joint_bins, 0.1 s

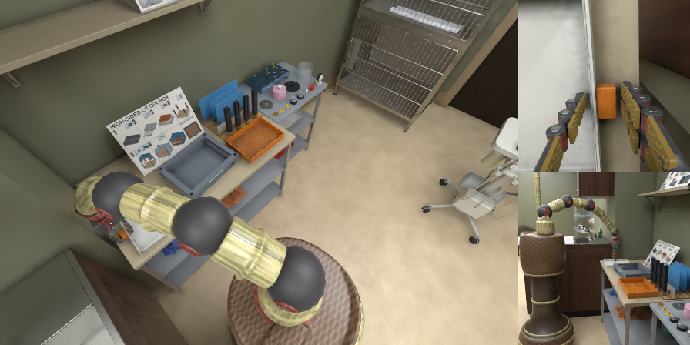R joints -18 65 22 51 0 41 24, 739 226 27, 0 0 -100, 12 99 0, 45. Torso joints 344. Base. Camera 29 140 1074, 37 -44 -82, -76 -65 1

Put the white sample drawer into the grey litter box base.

128 128 128 128 128 128 128 11 128 128 128 128
